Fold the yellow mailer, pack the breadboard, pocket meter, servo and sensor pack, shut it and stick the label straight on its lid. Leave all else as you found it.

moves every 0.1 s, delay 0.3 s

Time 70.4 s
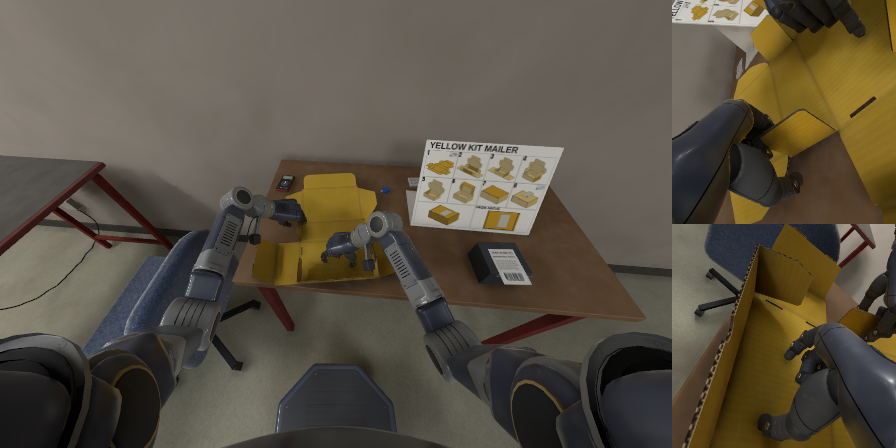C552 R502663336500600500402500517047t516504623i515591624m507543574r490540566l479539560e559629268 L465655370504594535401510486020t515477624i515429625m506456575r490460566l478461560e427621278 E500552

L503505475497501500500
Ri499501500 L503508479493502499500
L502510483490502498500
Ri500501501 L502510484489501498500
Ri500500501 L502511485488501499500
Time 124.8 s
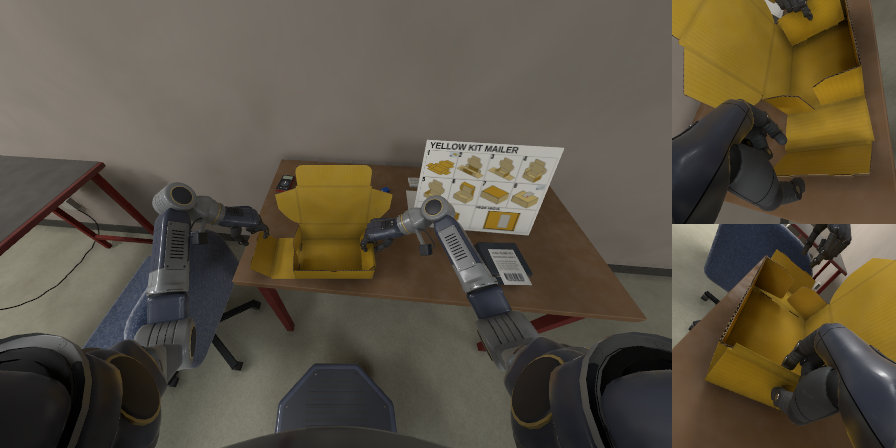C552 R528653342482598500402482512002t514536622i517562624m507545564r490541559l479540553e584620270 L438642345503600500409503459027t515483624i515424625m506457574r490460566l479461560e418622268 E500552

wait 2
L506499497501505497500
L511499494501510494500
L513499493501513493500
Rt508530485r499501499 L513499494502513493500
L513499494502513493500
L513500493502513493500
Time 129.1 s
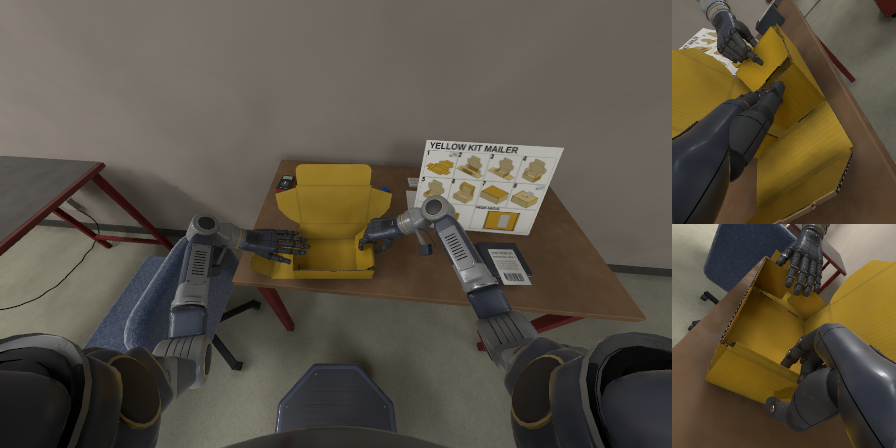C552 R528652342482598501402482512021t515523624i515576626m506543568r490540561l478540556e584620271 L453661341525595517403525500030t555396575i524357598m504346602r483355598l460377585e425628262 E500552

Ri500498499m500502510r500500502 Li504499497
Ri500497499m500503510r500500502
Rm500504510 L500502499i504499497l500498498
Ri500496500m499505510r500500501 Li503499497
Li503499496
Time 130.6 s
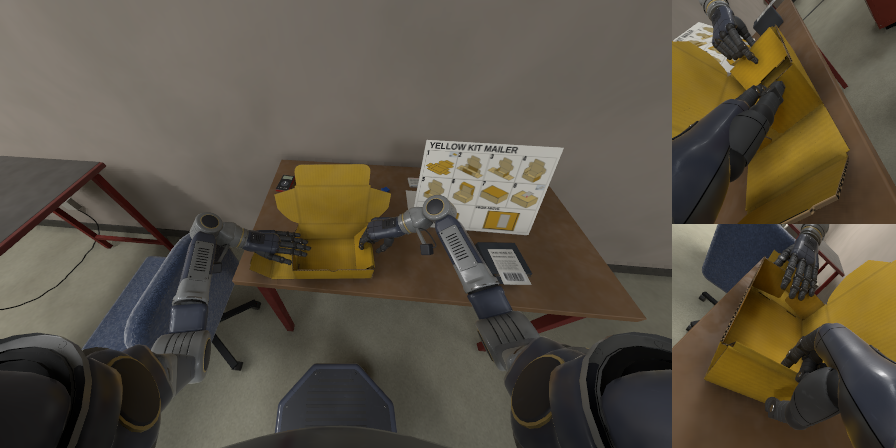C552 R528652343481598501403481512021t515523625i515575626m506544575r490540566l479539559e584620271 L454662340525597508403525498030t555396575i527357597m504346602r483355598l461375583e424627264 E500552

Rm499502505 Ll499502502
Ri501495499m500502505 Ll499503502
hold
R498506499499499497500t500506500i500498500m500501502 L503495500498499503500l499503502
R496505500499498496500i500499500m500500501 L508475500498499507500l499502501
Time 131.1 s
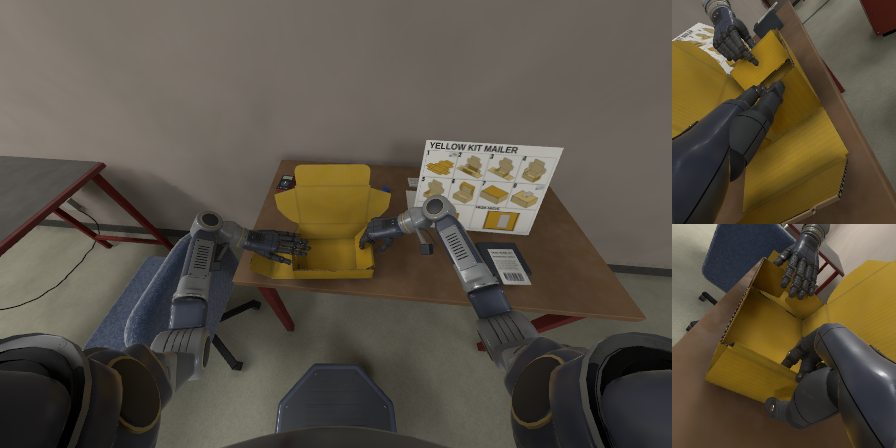C552 R528652343481598501403481512020t515523625i515574625m506543574r490540566l479539559e584620271 L454662340526596505403526498030t555396575i527357596m504346602r483355598l461375583e424626266 E500552

Rt500512500i499500500m500500501 L520465501498499510500l499501499
R499504500499499499500t501506498i501493499m500501501 L536472502497501510500l499498497e500494515
R501504499499499501500t501504498m500501501r500500498l500500499 L547489502497502510500l500498497e504494518
Rt500504498i501490499m500501500l500500498 L550504502498502510500e509496517
L549516501499501508500
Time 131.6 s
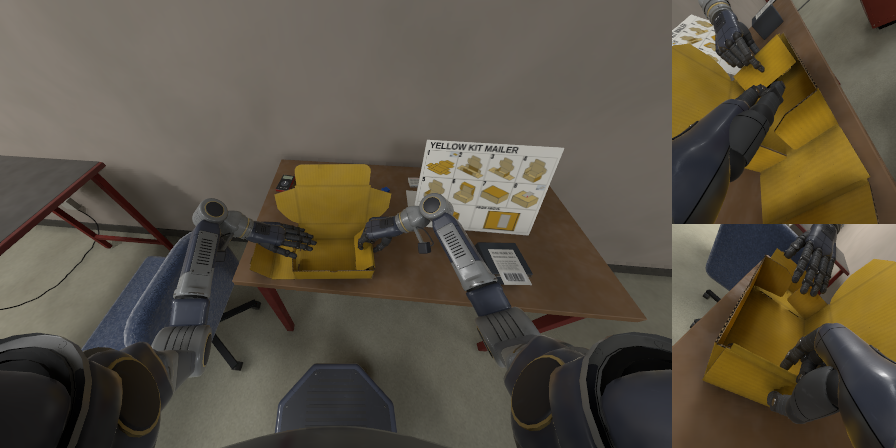C552 R527652343484599501402484510011t515532625i515573625m506543571r490540566l479539559e584620272 L460652339516599504401516497030t555396575i527357596m504346602r483355598l460380589e424626267 E500552

Rt500505499r500501499 L544526501500500506500
Rt501506499m500500501r500501499 L539530500500500503500
Rt501508498i501492498r500501499l501501499 L534527500
Rt501509498i501490498r500500499 L527518500
Rt501510497i501489497m501500500r500500499l500501499 L519508499
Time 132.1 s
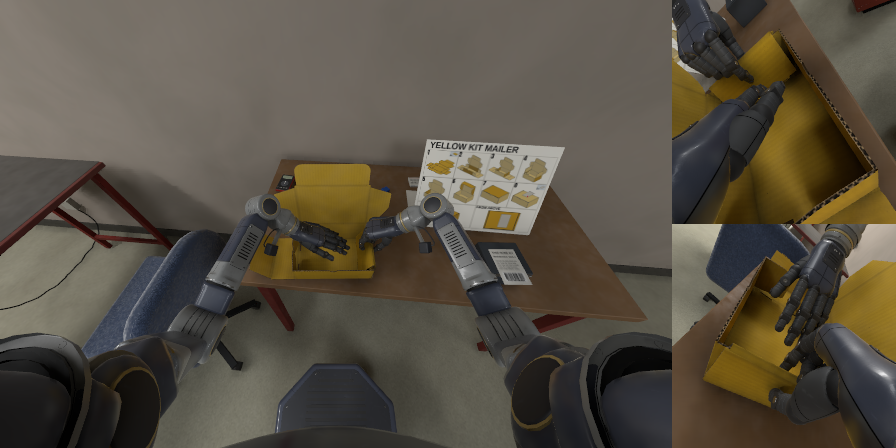C552 R527652343482598500402482510008t515533624i515569625m506544569r490540563l478539557e584619272 L485658340500600500400500499030t555396575i527357596m504346602r483355598l460380589e429624274 E500552

Rt501513496m500501500r500500499l500500499 L515505498
Rt502516495r500500499l500500499 L515505498
Rt503519494r500500499 L515505498m498498497
Rt504521493i500496499m500500499r500500499l500500499 L516505497m498495494
Rt504523492 L515506496m497493492
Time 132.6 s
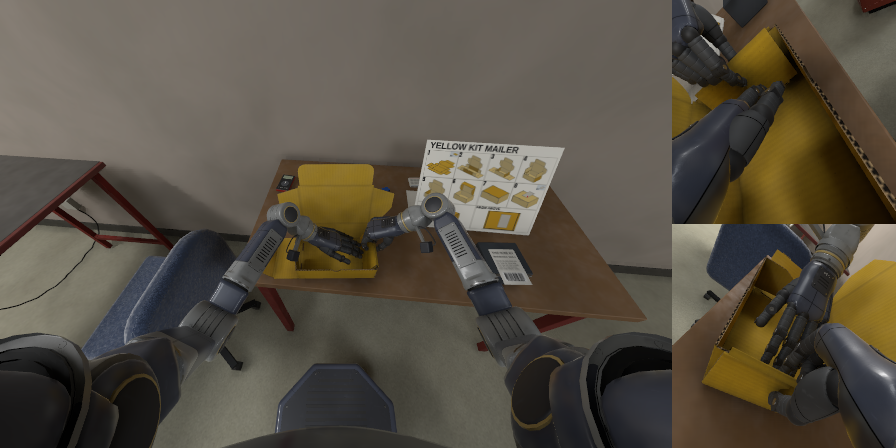C552 R528652343483599500402483510007t514530624i516561623m507544569r490541562l479540556e584619272 L496664341503600501400503498028t555396575i527357596m506350606r483355598l460380589e434624277 E500552

Rt503521494i501492498r500501499 L512507496m496493493
Rt503523493i501492498r500501499 Lm497492492
Rt504524492i502492497m500500499l501500499 Lm496490490
Rt504526492i502492497r500500499 Lm496488488
Rt504527491i501492496l500501499 Lm496487487
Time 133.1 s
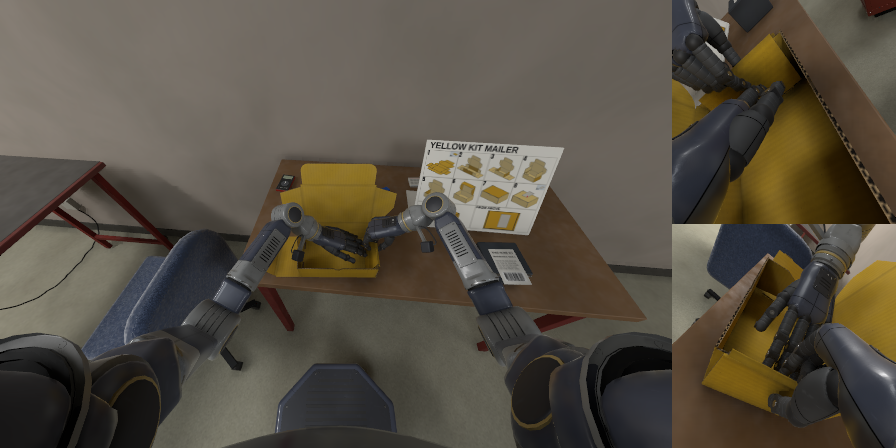C552 R529652343484599500402484510007t513528624i516556622m507544568r490541561l478540555e584619272 L500663342506600502400506498025t555396575i527357596m506357611r483355598l460380589e435624277 E500552

Rt504528491i501491496m500500499r500500499 Lm496486485
Rt504529490i501490496 L502506496m495485484
Rt505530489r500501499l500500499 L492504497499502505500m495484483
Rt505531489i502489495m500500499 L481497499499502503500m496484482
Rt505531489i503486494 L473484500m499488484
Ri504481491r499500499 L467473500500501501500m501496494
R498503498i503479490m500500499 L465464501500501499500m503505507
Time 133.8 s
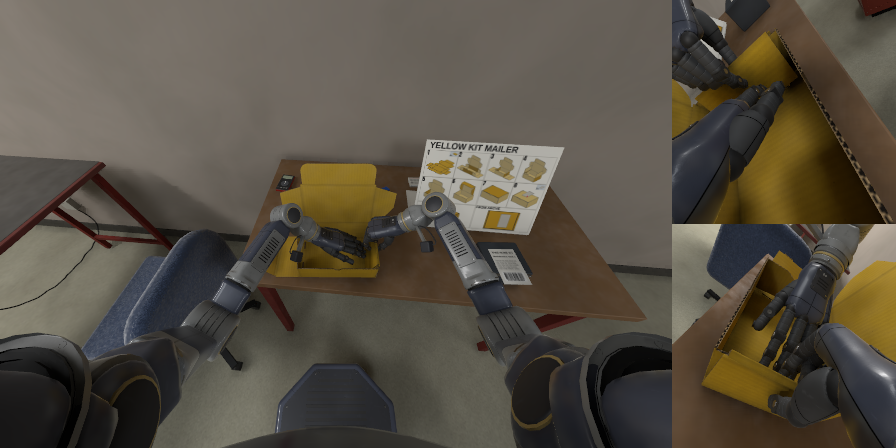C552 R528652343484599500402484510006t513528624i517555622m507544566r490542559l478541553e584619272 L497664341505600501400505499028t555396575i527357596m502350605r483355598l460380588e435624276 E500552

Rt503527489i500477489l501501499 L471466500499497499500m503507510
Rt502528488i497476488r500500499 L482478500499490499500m502507509
L491488499499484500500e496504489
Rt508529487i503474487m500501499l500500499 L494491499498482500500
Rt510530486i505474486r500501499 L495492498498481500500
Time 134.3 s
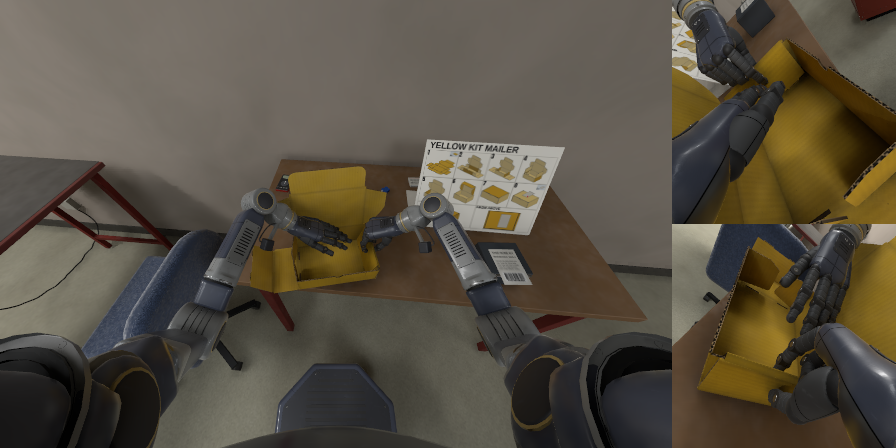C552 R527652343482598500402483510003t514533624i522559623m507544565r490542558l478541553e584619272 L482650341505600501400505499032t555396575i527357596m503343598r483355598l460379588e429623276 E500552

L495492498499481500500
Rt510531486i505473485m500500499 L496492498499482500500
L496492498499482499500
L495493498499481499500l498498497
L495493498499481500500
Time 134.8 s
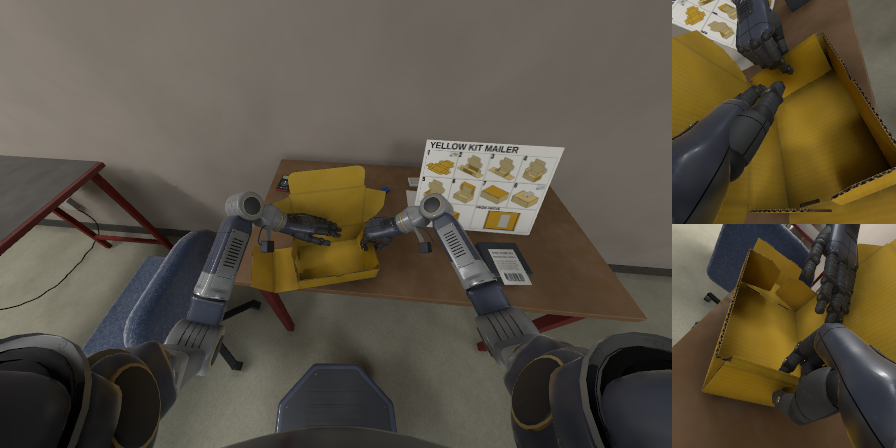C552 R527652343482598500402482510003t511533623i517558623m507545564r490543557l478542551e584619272 L478645341506600500406506466030t555396575i527357596m504347602r483355598l461379588e429626268 E500552

L496494498499482500500l498498496
L496495498499482500500l497497496
L496495497499481500500l497497495
L497495497499481500500r499499499l498497495
L496496497499482501500
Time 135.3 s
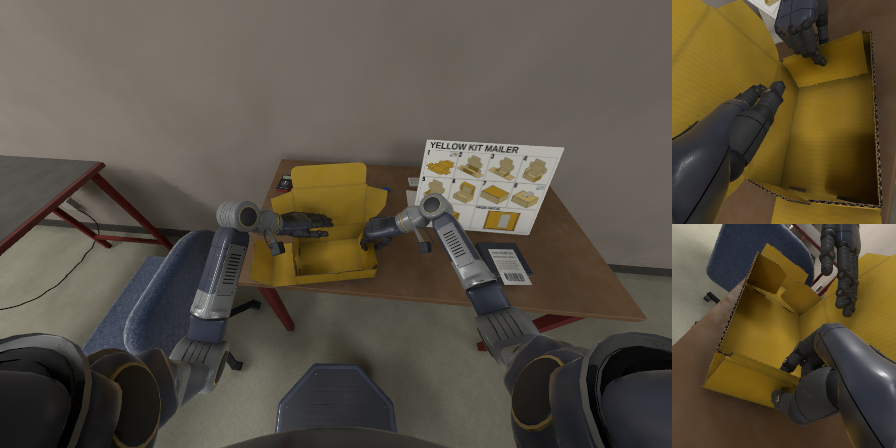C552 R527652343482598500402483510003t512533623i517558623m507545563r490543557l478542551e584619272 L476641340507600500423506436030t555396575i527357596m504347602r483355598l462379588e432630261 E500552

L496497496499482502500l500498497
L497497496499482502500r497500499l501498498
L497498496499482501500l501499499
L496498496499482501500l500499498
L496499496499482502500r498500499l500499498
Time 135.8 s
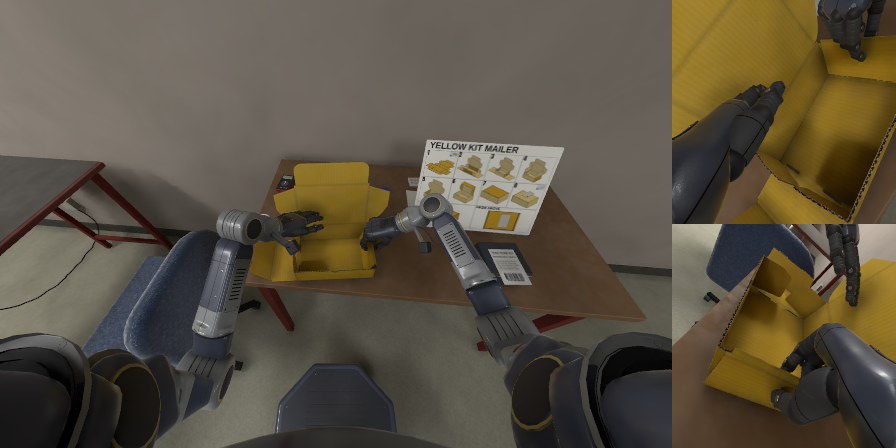C552 R527652343482598500402483510003t513533623i517558623m507545563r490543557l478542551e584619272 L474639339506600501450504414030t555396575i527357596m504347602r484354597l459378586e436632256 E500552

L497499496499481502500r500500501l500501500
L497499496499481502500m499500500r501500501l500500501
L497499496499482502500
L497499496499482501500r501500500
L497499496500485501500m500499500
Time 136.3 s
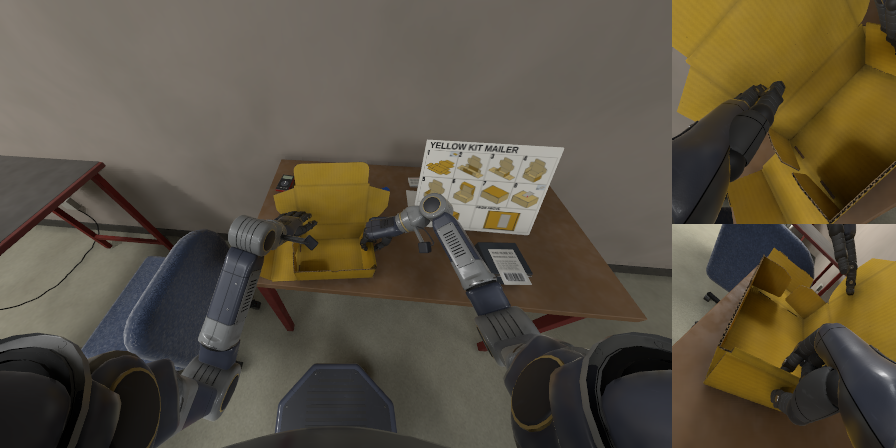C552 R527652343482598500402483510003t513533623i517558623m507545563r490543557l478542551e584619272 L472638337503600501483502402030t555396575i527357596m505347602r481354597l460377584e439632254 E500552

hold
hold
Rt508530487i505472485r500500499 Lm500499499r500501500
Lm500499498
Lt503501500i500501502l500499498
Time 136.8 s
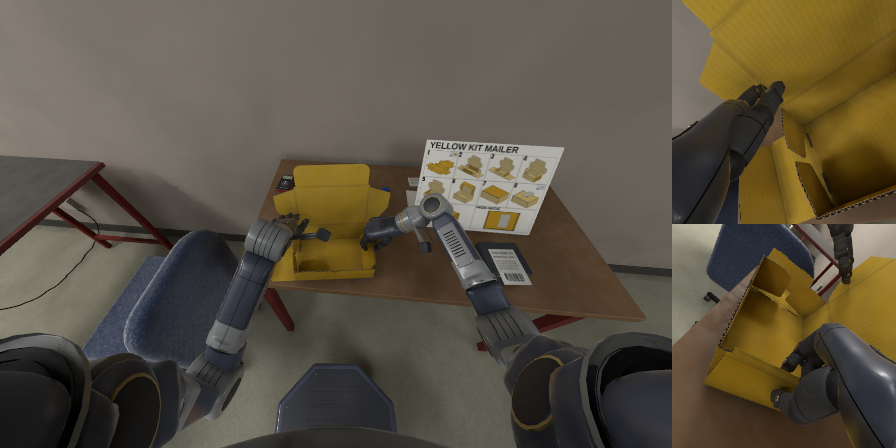C552 R527652343482598500402483510003t513534623i517558623m507545563r490543557l478542551e584619272 L470638335500600501510501400030t555396575i527357596m504346602r482354597l460377585e440632254 E500552

Lt518516510i497508510m500520516r500506506l500499499
Lt522544528i492518517m499568521r502543523l501516512
Lt502572543i490532523m501600490r506588508l510559518
Lt460587540i492529517m502580454r507589468l517580489
Lt442573521m504536453r505554450l514560461
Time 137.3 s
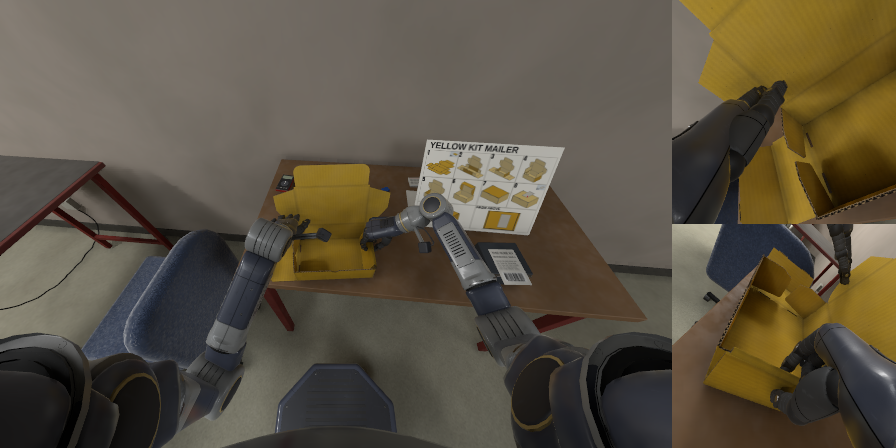C552 R527652343482598500402483510003t513533623i517558623m507545563r490543556l478541551e584619272 L470638335500600501509501400030t562400577i526358600m504351608r482357599l460376584e440632254 E500552

Lt454541504m501507477l513522464
Lt478519497m500501494l504502482
Ri505472484 Lt492507498r500500494l501500494
L499503496502497500500
L497509490507493501500r500500498
